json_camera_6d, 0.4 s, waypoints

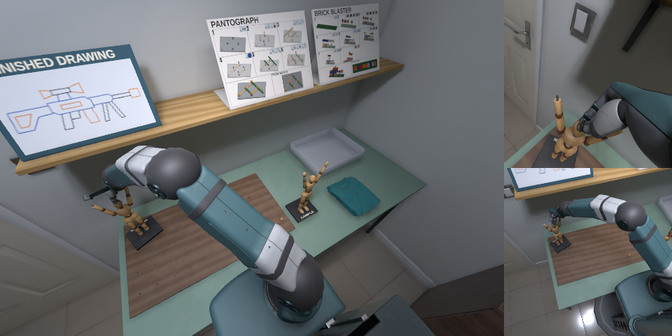R -552 126 753, -24 79 57, -65 -56 51, 0, tips 15 37 125, 17 46 124, 6 44 66. Base. Head -28 47. Camera 947, 0 -68 -73
{"arm": {"position": [-0.552, 0.126, 0.753], "rotation": [-0.724, 0.249, -0.643, -0.648, -0.565, 0.511], "gripper": 0.000, "thumb": [0.015, 0.037, 0.125], "index": [0.017, 0.046, 0.124], "middle": [0.006, 0.044, 0.066]}, "base": [0.000, 0.000, 0.000], "head": [-0.481, 0.818]}

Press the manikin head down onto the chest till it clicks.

{"arm": {"position": [-0.549, 0.123, 0.750], "rotation": [-0.732, 0.253, -0.633, -0.646, -0.554, 0.525], "gripper": 0.001, "thumb": [0.016, 0.047, 0.122], "index": [0.017, 0.043, 0.123], "middle": [0.006, 0.044, 0.066]}, "base": [0.000, 0.000, 0.000], "head": [-0.481, 0.818]}
